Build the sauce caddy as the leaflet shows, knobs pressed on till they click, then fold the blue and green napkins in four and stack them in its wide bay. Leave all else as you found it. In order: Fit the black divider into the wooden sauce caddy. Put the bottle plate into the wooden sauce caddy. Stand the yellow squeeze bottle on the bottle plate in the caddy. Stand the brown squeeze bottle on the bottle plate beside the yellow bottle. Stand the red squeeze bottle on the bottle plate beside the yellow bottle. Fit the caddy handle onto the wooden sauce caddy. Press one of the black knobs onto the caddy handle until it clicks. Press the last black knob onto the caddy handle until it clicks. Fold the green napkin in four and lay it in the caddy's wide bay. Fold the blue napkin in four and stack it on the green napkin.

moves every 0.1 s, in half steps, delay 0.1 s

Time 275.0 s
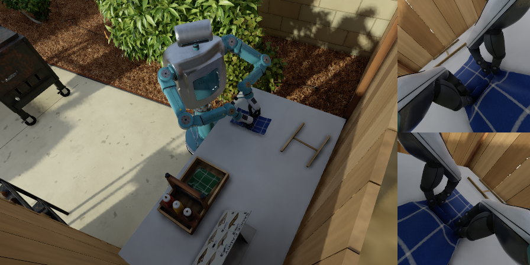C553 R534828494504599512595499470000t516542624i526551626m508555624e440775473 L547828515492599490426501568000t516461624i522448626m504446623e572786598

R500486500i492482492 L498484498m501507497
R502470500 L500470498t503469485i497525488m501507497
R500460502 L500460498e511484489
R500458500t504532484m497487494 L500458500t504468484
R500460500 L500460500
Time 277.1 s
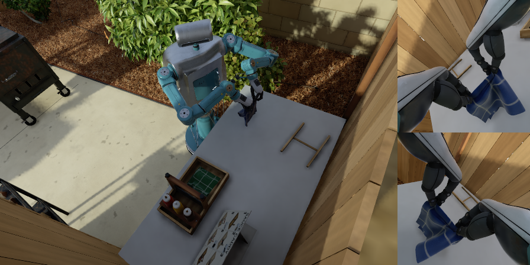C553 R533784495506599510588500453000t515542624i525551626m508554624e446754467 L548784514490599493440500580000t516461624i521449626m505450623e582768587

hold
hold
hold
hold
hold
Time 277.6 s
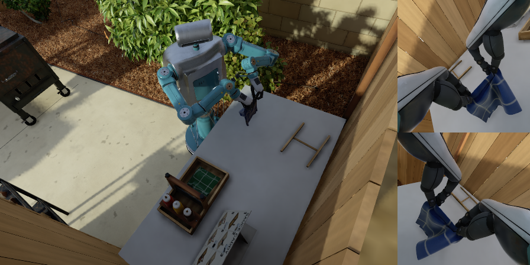C553 R533784495506599510588500452000t515542624i525551626m508554624e446754467 L548784513490599493441500580000t516461624i521449626m505450623e582768587

hold
hold
hold
hold
R488498501500514500500 L501498492500514500500
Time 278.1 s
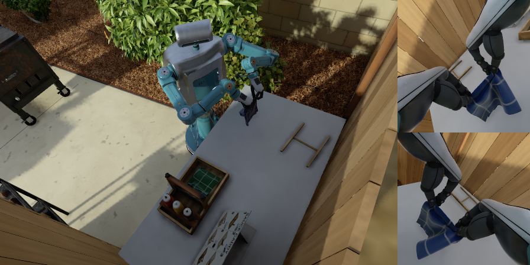C553 R533784495506599510588500452000t515542624i525551626m508554624e446754467 L548784513490599493441500580000t516461624i521449626m505450623e582768587

R478494503500530500500 L499494484500530500500
R470490504500542500500 L496490476500544500500
R466488506500550500500e516488505 L494488470500552500500
R463488508500554502500e522470505 L492488465500554500500
R465488508500556502500e526454506 L490488465500556502500
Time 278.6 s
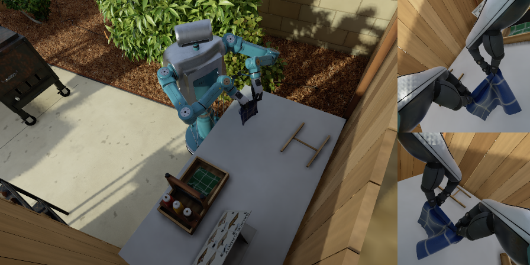C553 R526781496510599508567500426000t515542624i525551626m508554624e449751468 L547781508489599497471500596000t516461624i521449626m505450623e583765587

R469486510500556502500e530446508 L488488463500556502500
R471486510500556502500e533444512 L487486461498556500500
R473486510500554502500e535446516 L483488461498556500500
R475486510500554500500e533438520 L480488463500554500500
R479488511500546500500e527438520 L482490467500546500500
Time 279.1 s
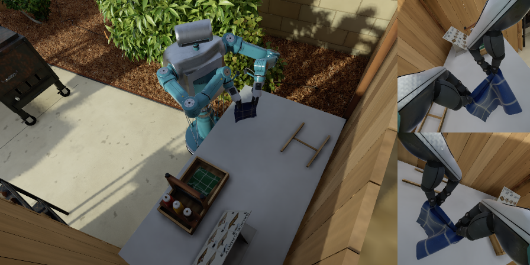C553 R518778498512599503523500403000t515542624i525551626m508554624e457737471 L542778499488599503521500598000t516461624i521449626m505450623e582763577

R486490507500536502500e521444519 L486490473498536500500
R492496505500522502500e513468513 L493496484498522500500
Re504486504
hold
hold
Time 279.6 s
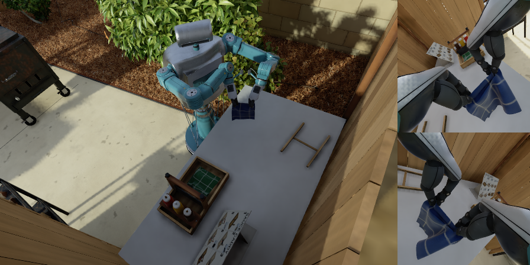C553 R516776499512599499499499400000t515542624i525551626m508554624e460729474 L539776495489599505542500591000t516461624i521449626m505450623e580762572

B501499499
B505496494
B513489484
B523480472
B532472461
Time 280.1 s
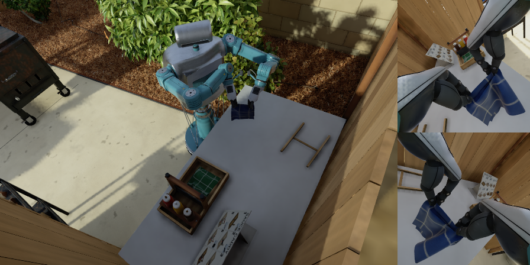C553 R513776493512599498496499400000t515542624i525551626m508554624e454729467 L536776488489599505545501589000t516461624i521449626m505450623e578762559

B538465453
B543460447
B545458443
B545458442
B543460445
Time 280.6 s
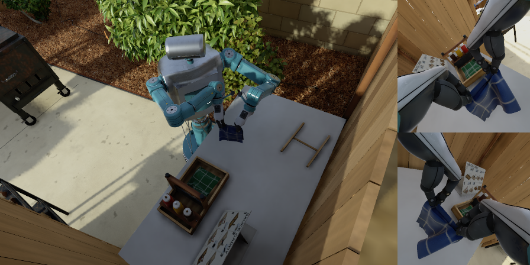C553 R488776453512599496477499403000t515542624i525551626m508554624e424729438 L510776443490599507562500579000t516461624i521449626m505450623e564762503

B539464450
R500500504 B533470458
B526477468
B517485479
B507494490
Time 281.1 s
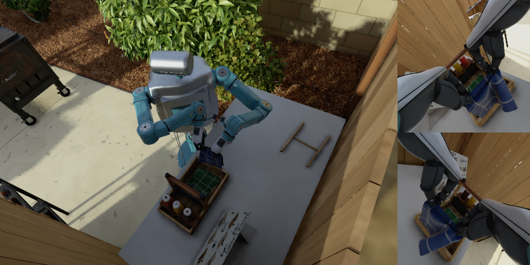C553 R461776424511599495461499408000t515542624i525551626m508554624e399729422 L481776411492599509574500568000t516460624i521449626m505450623e548762466

hold
hold
L504502498
hold
hold
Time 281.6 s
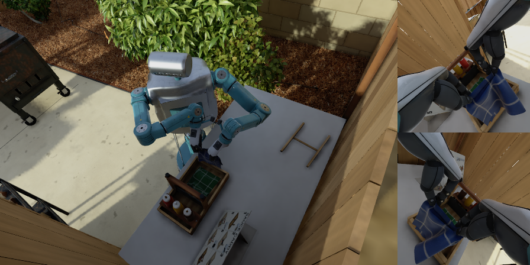C553 R460776424511599494461499408000t515542624i525551626m508554624e399729422 L480776410491599509574500567000t516460624i521449626m505450623e547762465

hold
R500500500500500500500 L500500500500500500500
hold
hold
hold
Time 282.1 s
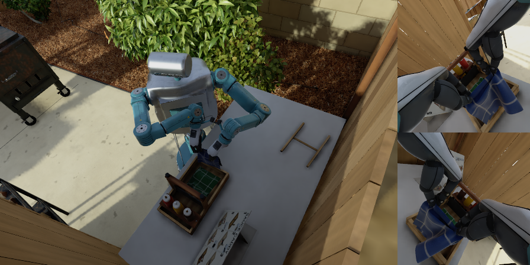C553 R460776423511599494460499408000t515542624i525551626m508554624e399729422 L480776410491599509574501567000t516460624i521449626m505450623e547762465

hold
hold
hold
hold
hold
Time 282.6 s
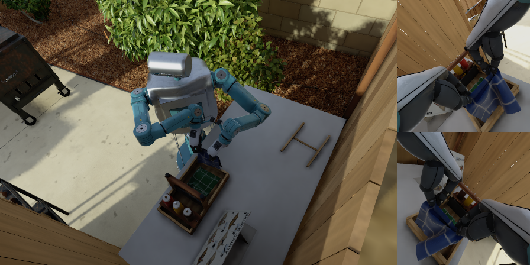C553 R460776423511599494460499408000t515542624i525551626m508554624e399729422 L480776410491599509574501567000t516460624i521449626m505450623e547762465

hold
hold
hold
hold
R498522496e496498500 L499524492
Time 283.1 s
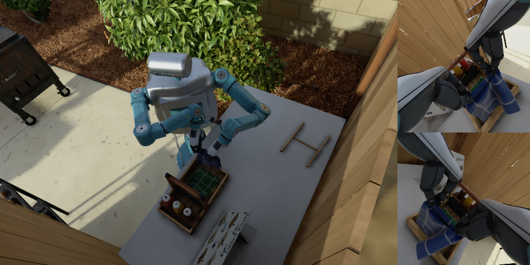C553 R460776423511599494460499408000t515542624i525551626m508554624e399729422 L480776410491599509574501567000t516460624i521449626m505450623e547762465

R495546490e494494500 L497548486
R491566481e492492499 L491568479
R489572477e490502497 L490574475
R485562477 L488564475
R483550479 L485550477
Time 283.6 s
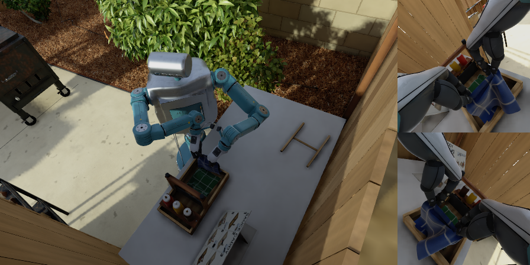C553 R458789419510599494460499408000t515542624i525551626m508554624e396729421 L478789406491599509574500567000t516460624i521449626m505450623e544769466

R480546471 L480544469
R474550462 L475548460
R467552454 L469550452
R465552450 L465550450
R465554452 L465552450
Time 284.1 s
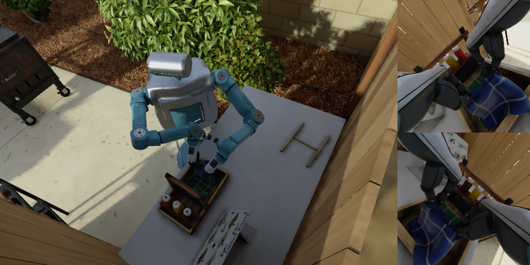C553 R452802410510599494460499408000t515542624i525551626m508554624e388735419 L471802396491599509574500567000t516460624i521449626m505450623e535773461

R467556454 L467554452
R469556458 L471554458
R472552462 L476550462
R478548468 L480546469
R482542475 L484540473
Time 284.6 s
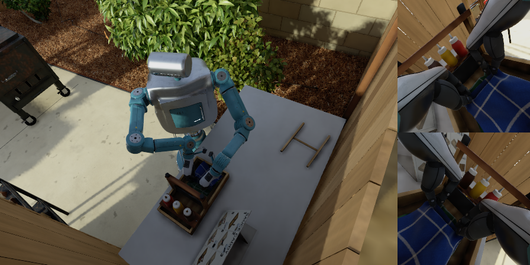C553 R444816398511599494460499408000t515542624i525551626m508554624e381743419 L463816385491599509574500567000t516460624i521449626m505450623e522775456

R489528485 L489524485
hold
hold
R500500502500500500500
L500500498
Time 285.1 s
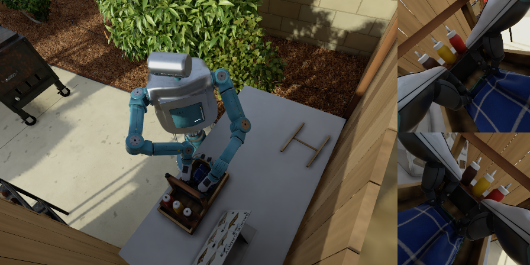C553 R442820396511599494460499408000t515542624i525551626m508554624e380745419 L461820382491599509574500567000t516460624i521449626m505450623e519776455

hold
hold
R498504498t504532484i493481491 L500502498t503469485
R498506498t503522490i496488495m497492496 L500504496t502478490i498515493m499500499
R496508496t501503497i499502499m498503499 L498506496t500496497i499498499m499492501
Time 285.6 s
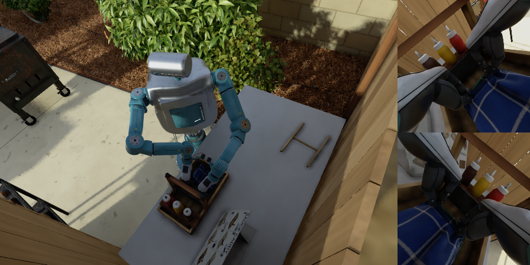C553 R442820395511599494460499408000t515542624i525551626m508554624e380745419 L461820382491599509574501567000t516460624i521449626m505449623e519776455

R496506496t500489500i499511500m499510501 L496504494t500510500i500494498m499487502
R495504492t500486500i498514499m500511501 L495504492t500513501i501487499m500487503
R493502489t500485501i499513499 L493502491t500513502i501487500
R491502487t500493501i499506500 L491502489t500506501i500492501m500497501
R491500485t500498500i500501500m500501500 L489500485t500501500i500499500
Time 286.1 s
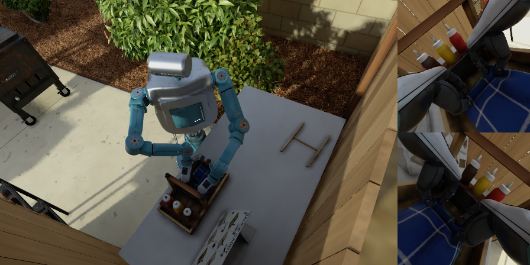C553 R440822394510599495460499408022t515529624i524565625m506565625e378745419 L460821380491599509574500567022t515472624i521435625m504435625e516775453

R491494485t500501500m500499500 L489492485
R491486485i500499500m500499500 L491484487i500501500
R496470494 L496472496
R504456504t500499500i500501500m500501500e496470498 L502458504t500501500i500499500m500499500
R509440515e500462498 L511440511
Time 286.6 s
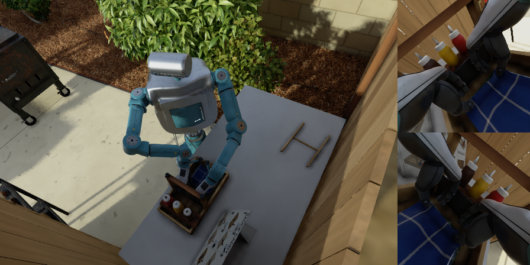C553 R438817391511599494460499408021t515529624i524565625m506565625e376742419 L458817377491599509574501567021t515472624i521435625m504435626e514772451

R512430525t500497500i500503500m500503500e502458500 L519428517t500503500i500497500m500497500
R515422539t500496500i500503500m500504500e506456500 L532422528t500504500i500496500m500497500
R519418551t500497500m500503500e512454501 L542418537t500503500i500497500
R522414560t500494500i500505500m500506500e520452503 L549416543t500505500i500495500m500495500
R524412562t500498500i500503500m500503500 L551412543t500502500i500498500m500497500
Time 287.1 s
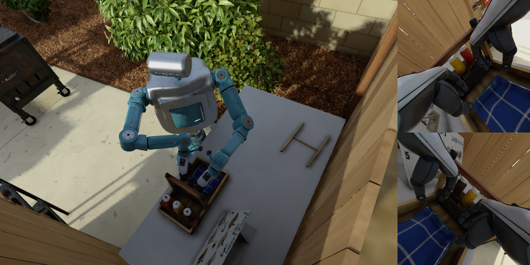C553 R442798400511599494460499408030t515524624i524569625m506569625e378730419 L466797384492599508574501567030t515476624i521431625m504431626e528767454

R522416562t500493500i500507500m500507500 L549414543t500507500i500493500m500493500
R520424555t500498500i500502500m500502500e529436512 L546424539t500502500i500498500m500498500
R517440543t500494500i500506500m500505500e527438514 L536440530t500506500i500494500m500494500
R514456533i500504500e521458511 L525456522
R507478516 L513478513e514484503
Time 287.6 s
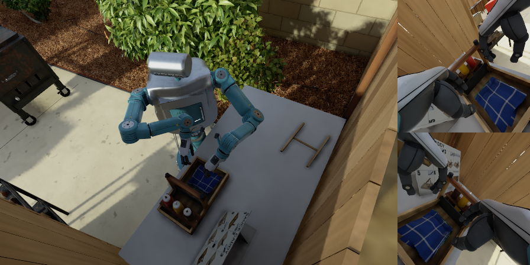C553 R448778414511599494460499408044t515518624i524576625m506576625e384717422 L477778394491599508574501567043t515482624i521424625m504424626e538761457

R502492504
hold
hold
L498500500
hold
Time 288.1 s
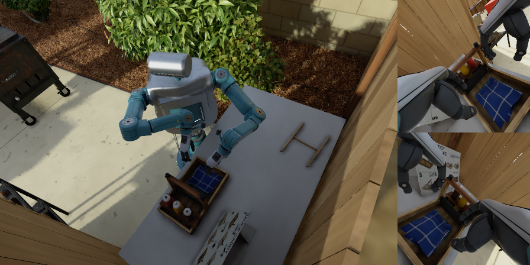C553 R448776416511599494460499408048t515516624i524578625m506578625e385716422 L478776395491599509574501567048t515484624i521422625m504421626e539760457

hold
hold
hold
hold
hold
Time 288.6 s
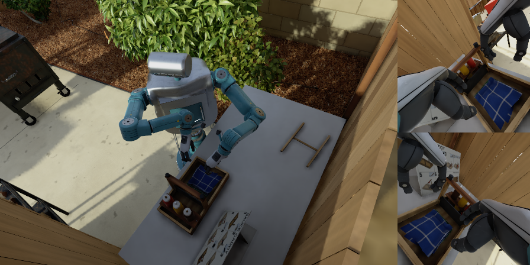C553 R448776416511599494460499408048t515516624i524578625m506578625e385716422 L478776395491599509574500567048t515484624i521422625m504421626e539760457

done
